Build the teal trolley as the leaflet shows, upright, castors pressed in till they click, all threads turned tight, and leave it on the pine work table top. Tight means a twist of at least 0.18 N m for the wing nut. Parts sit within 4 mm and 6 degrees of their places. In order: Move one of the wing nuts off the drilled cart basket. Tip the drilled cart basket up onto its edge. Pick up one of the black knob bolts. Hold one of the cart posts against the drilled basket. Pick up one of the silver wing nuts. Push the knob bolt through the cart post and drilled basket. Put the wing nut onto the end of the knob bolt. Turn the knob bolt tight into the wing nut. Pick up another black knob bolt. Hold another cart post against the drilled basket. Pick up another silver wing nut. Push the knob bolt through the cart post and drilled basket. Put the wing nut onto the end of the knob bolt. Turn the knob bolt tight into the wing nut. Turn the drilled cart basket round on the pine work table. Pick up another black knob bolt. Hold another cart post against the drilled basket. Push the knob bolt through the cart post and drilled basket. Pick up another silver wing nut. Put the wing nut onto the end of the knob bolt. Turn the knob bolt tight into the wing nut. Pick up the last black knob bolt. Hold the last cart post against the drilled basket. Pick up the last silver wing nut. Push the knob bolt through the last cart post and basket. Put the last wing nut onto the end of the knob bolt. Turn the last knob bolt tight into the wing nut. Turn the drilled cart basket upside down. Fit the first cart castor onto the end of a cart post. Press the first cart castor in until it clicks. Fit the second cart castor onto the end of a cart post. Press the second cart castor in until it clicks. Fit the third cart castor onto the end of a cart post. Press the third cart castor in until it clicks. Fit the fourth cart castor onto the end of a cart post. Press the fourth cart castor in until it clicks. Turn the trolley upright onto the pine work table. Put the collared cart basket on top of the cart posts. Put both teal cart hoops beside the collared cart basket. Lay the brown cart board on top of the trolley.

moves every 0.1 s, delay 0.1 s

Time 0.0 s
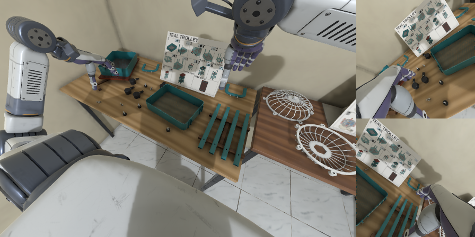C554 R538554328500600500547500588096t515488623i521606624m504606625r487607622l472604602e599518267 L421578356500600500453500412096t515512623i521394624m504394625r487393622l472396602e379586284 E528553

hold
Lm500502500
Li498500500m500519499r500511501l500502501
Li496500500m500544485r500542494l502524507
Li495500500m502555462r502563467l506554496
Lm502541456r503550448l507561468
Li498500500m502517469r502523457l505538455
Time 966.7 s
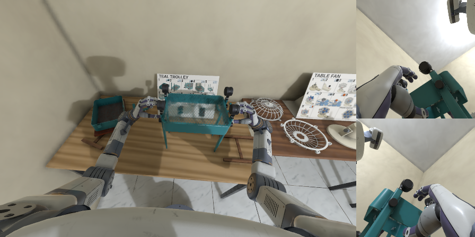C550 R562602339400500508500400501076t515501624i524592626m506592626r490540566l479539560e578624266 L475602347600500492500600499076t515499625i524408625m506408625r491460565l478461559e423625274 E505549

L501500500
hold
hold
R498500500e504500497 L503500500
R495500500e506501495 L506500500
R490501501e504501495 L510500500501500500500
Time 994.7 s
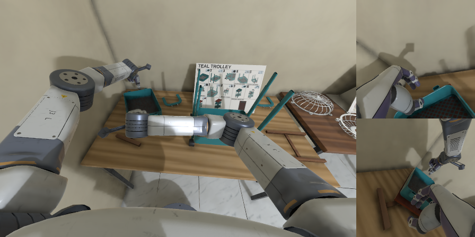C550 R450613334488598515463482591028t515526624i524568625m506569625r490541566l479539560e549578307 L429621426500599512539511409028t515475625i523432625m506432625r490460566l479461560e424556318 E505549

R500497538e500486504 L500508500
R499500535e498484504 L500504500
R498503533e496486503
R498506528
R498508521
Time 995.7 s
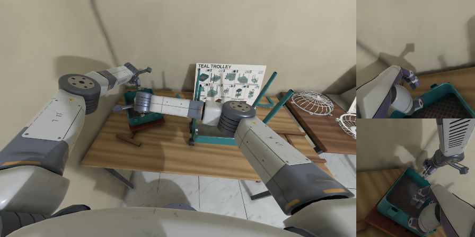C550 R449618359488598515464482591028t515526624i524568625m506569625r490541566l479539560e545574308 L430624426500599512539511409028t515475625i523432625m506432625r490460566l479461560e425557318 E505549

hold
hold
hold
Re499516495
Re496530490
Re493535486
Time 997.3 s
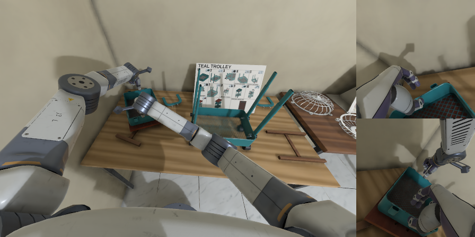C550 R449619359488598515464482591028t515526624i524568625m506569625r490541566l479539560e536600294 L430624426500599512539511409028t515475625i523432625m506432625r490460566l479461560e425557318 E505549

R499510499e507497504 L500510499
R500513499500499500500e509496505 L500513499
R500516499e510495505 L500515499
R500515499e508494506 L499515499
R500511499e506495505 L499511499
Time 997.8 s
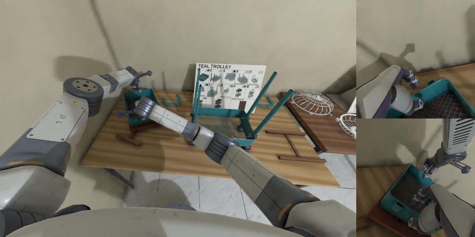C550 R449625358488598515463481591028t515526624i524568625m506569625r490541566l479539560e539599296 L429630425500599512539511409028t515475625i523432625m506432625r490460566l479461560e426561318 E505549

R500507500e504496503 L500507499
Re502498501 L500503500
R500501499 L500501500
hold
hold
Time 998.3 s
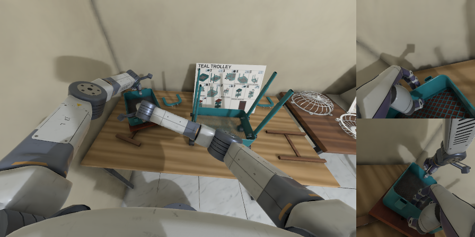C550 R449629358488598515463481591028t515526624i524568625m506569625r490541566l479539560e541597297 L429633425500599512539511409028t515475625i523432625m506432625r490460566l479461560e427563318 E505549

Rt500504500i500496500m500496500 Lt500494500i500505500m500505500
hold
Ri500496500m500496500 Lt500494500i500505500m500506500
Rt500503500i500496500m500496500 Lt500495500i500505500m500506500
Rt500503500i500496500m501496500 Lt500495500i500505500m500506500
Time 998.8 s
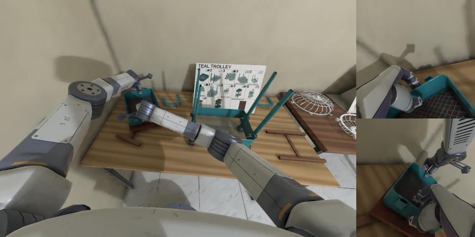C550 R449629358488598515463482591019t515530624i524563625m506564625r490541566l479539560e541597297 L429633425500599512539511409015t515468625i523438626m506439626r490460566l479461560e427563318 E505549

Ri500495500m501496500 Lt500495500i500505500m500506500
Rt499503500i500495500m500495500 Lt500495500i500506500m500506500
Rt499503500i500495500m500495500 Lt500495500i500506500m500506500
Rt500503500i500495500m500495500 Lt500495500i500506500m500505500
Rt500503500i500495500m500495500 Lt500494498i499503499m500504498l500500499
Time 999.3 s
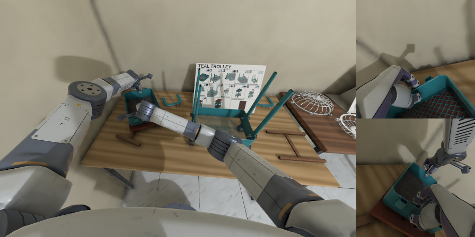C550 R449629358488598515463482591008t515534624i524556625m506557625r490541566l479539560e541597297 L429633425500599512539511409001t515462625i524446626m507446626r490460566l479461560e427563318 E505549

Rt500503500i500495500m500495500 Lt502480492i498509496m499510494r500500498l500500498
Rt500503501i500499500m500499500 Lt504469483i496515492m498515490r500500497l501500497
Rt500504500i500500499 Lt504466481i496516492m498517490r500500497
Rt500505500 Lt504466481i496517491m498518489r500500497l501499497
Rt500502499i499497499m500498499 Lr500500497
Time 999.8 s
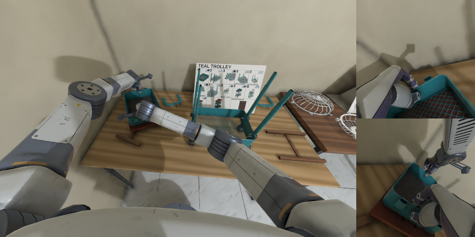C550 R449629358488598515463482591001t515538625i524554626m507555626r490541566l479539560e541597297 L429633425500599512539511409000t514459624i519447625m506447625r490460563l479461557e427563318 E505549

Rt502513495i498490497m499492496r500500498l500500499 Lr500500497l501500498
Rt503526488i496484494m498485492r500500497l500500497 Li494516493r500500497l500500498
Rt505534482i495481491m498482490l501500497
Rr500500497 Lm499517490r500499497l500500498
Rr500500497l501501498
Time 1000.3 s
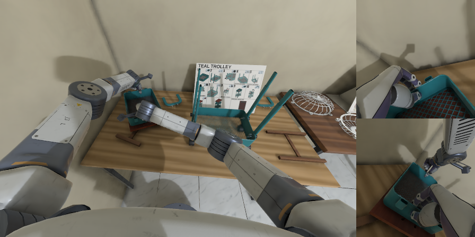C550 R449629358488598515463482591000t515541624i524552625m505552625r490540563l479539557e541597297 L429633425500599512539511409000t516460624i527448625m506448625r490460559l479460553e427563318 E505549

Rl500500498 Li492516492l500499498
Rt504532482r500500497l500500498
Rl500500498 L500499500i493517491m497517490r499499499
Rr499500497l500501498
hold
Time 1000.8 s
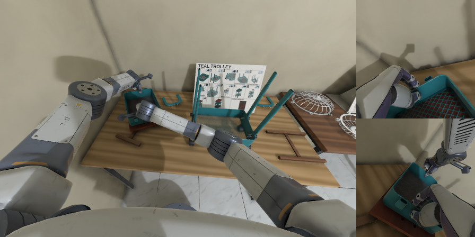C550 R449629358488598515463482591000t515541623i524552625m506553625r491540559l479540554e541597297 L429633425500599512539511409000t515459624i522447625m507448625r490459557l478459552e427563318 E505549

R500498500t504532483r500501498l500501498 L500497500t505466482r500498499l500499499
R500495500e501495501 L500494500e499495500
R500489500e501489500 L500489500e499490500
R500483499m498484490r499501499l500501499e500484500 L500484499e500485500
R500480498e500481500 L500479498e499480500
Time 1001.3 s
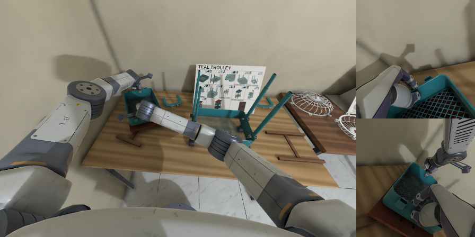C550 R449629358488598515463482591000t515541624i524552625m507552625r490541557l478541551e541597297 L429633425500599512539511409000t515459624i520447625m507448625r490457556l478458551e427563318 E505549

R500476499e500479501 L500475499e498477500
R500472500r500501499e500478502 L500471500e497474500
R500475499e500480501 L501476500e498478500
R500479499e500481500 L501480499e500481500
R500480499e500480500 L500480499e500480500
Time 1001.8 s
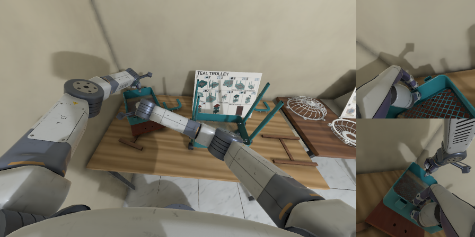C550 R449627358488598515463482591000t516541624i524552625m507552625r490543556l478542551e541597298 L429631425500599512539511409000t515459624i520448625m507448625r490457556l478458551e426562318 E505549

R500479500e500480500 L500478500e500480500
R500479500e500480500 L500479500e500480500
R500480499e500481500 L500481499e500481500
R500480499e501481500 L501480499e500481500
R501480499e501481500 L501480499t504466482i499517492m498518489e500481500
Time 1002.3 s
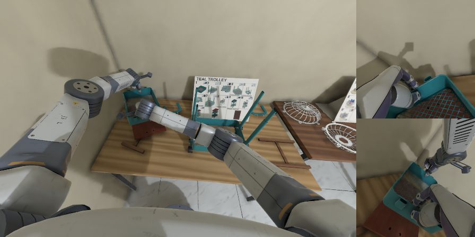C550 R449627358488598515463482591000t516541624i524552625m507552625r490543556l478542551e541596297 L429631425500599512539511409000t515459624i520448625m507448625r490457556l478458551e426561318 E505549

R501480499e501481500 L500480499e501481500
R500478500e500479500 L500478500i498516493e500479500
R500479500e500480500 L500479500t502466482i494513494e500480500
R500480500e500481500 L500480499e500480500
R500480499e500481500 L500480499e499480500
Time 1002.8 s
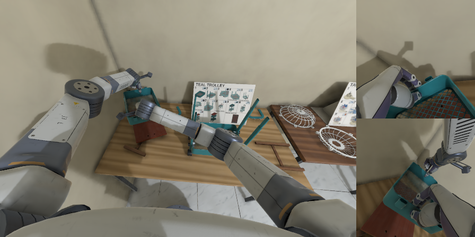C550 R449627358488598515463482591000t516541624i524552625m507552625r490543556l478542551e541597297 L429631425500599512539511409000t515459624i526448625m506448625r490457556l478458551e426562318 E505549

R500479499e500480500 L501479499i495516492e499480500
R500479499e500480500 L501479499e500480500
R500479499e500480500 L500479499e500480500
R500479499e500480500 L500478499e500480500
R500477500e500479500 L500477500e500478500
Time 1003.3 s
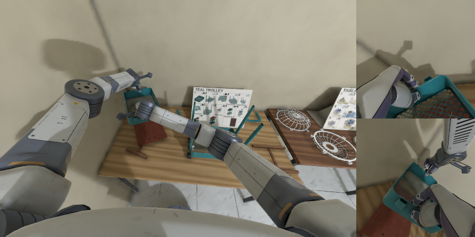C550 R449627358488598515463482591000t516541624i524552625m507552625r490543556l478542551e541597297 L429631425500599512539511409000t514459624i522447625m506448625r490457556l478458551e426563318 E505549

R500478499e501480500 L500478499e500479500
R501479499e501480500 L501479499e500480500
R501480499e501480500 L500480499e501481500
R500482500e500480499 L500482500e502482500
R500488499e500484499 L500487499e503487500
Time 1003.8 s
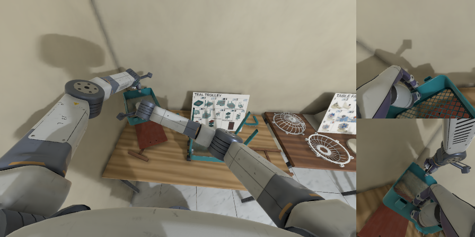C550 R449628358488598515463482591000t516541624i524552625m507552625r490543556l478542551e541597297 L429632425500599512539511409000t514459624i522447625m506448625r490457556l478458551e426562318 E505549

R500492499 L501492499e501492500
hold
hold
hold
hold
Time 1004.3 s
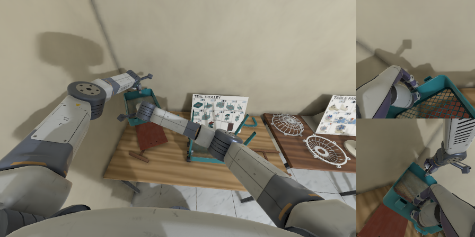C550 R449629358488598515463482591000t516540624i524552625m507552625r490543556l478542551e541597297 L429633425500599512539511409000t514459624i522447625m506447625r490457556l478458551e427563317 E505549

hold
R503494498 L501493498500499500500
R506489498500499500500e511492507 L503488497500498500500
R511482497501497501500e520482514 L504481495500497500500
R515475495501496501500e527475517 L506475492500496500500
R518470494500495500500e529468518 L508469490501495500500e484476497
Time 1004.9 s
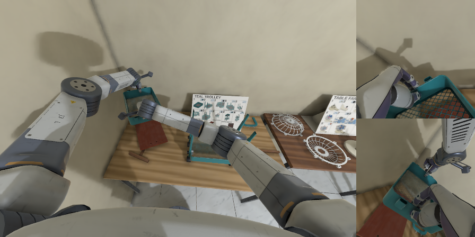C550 R453624357487598515460481590000t516541624i524552625m507552625r490543556l478542551e549591302 L431628423500599512542511410000t514459624i522447625m506448625r490457556l478458551e423556317 E505549

R520469493500495500500e529471514 L509467488501495501500e485477496
R522468493500494500500 L509467487500494500500e489476496
R526470492500493500500 L510469486500493500500e493475496
R532473492500492500500 L513473483500492500500e496475496
R539477490500490500500 L517475479500490500500
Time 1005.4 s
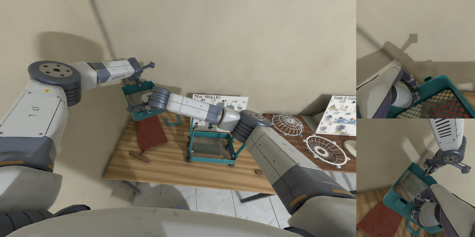C550 R463610354486598514452480585000t516541624i524552625m507552625r490543556l478542551e562581306 L435613418498599514551513415000t514459624i522447625m506448625r490457556l478458551e418546316 E505549

R545480489501488500500 L520478474500488500500
R549483488501487501500e552499486 L522480471501487501500
R550483489501486501500 L523481470501487501500
R550484490501486500500 L524482469500486500500
R550486490501486500500 L524485468500486500500
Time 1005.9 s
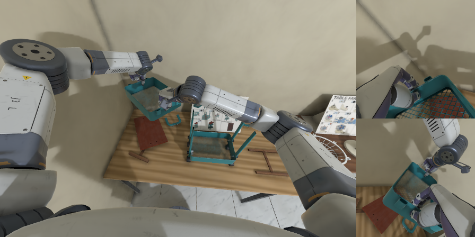C550 R486600348482598512435479573000t516541624i524552625m507552625r490543556l478542551e588578301 L445602404494599515568515428000t514459624i522447625m506448625r490457556l478458551e417534314 E505549

R550489490500486500500 L525488467500486500500e514486501
R550494491500485500500 L526492466500486500500e517488502
R550497492501485501500 L528495465500485500500e520492503
R549499492501486501500 L528498464500485500500e521496504
R549499493501486500500 L529498464500485500500e522497504
